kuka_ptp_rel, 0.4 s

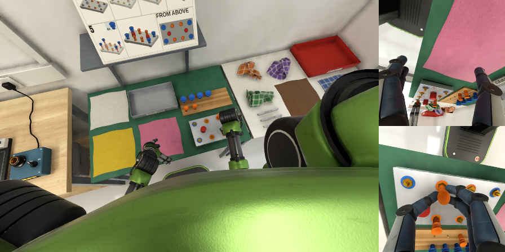R joints 10 -22 114 -31 -80 -114, 321 -305 877, -6 10 -99, -26 96 12, 8, tips 0 -12 143, 12 14 145, -12 11 145. L joints -36 -35 119 -30 -50 -104, 300 83 883, 12 -32 -94, 94 35 0, 126, tips 0 75 145, 12 -74 147, -12 -74 147. Torso joints 750. Base. Head -15 69. Camera 85 -14 1730, 35 -9 -93, -26 -97 0

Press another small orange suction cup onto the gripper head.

R: PTP_REL {A1 -0.70, A2 -0.33, A3 -0.45, A4 -0.79, A5 0.90, A6 1.46}
R: GRIP(0.1)
R: SET_thumb({thumb_x 0.0, thumb_y -1.3, thumb_z 1.7})
R: SET_index({index_x 0.0, index_y -1.3, index_z -0.3})
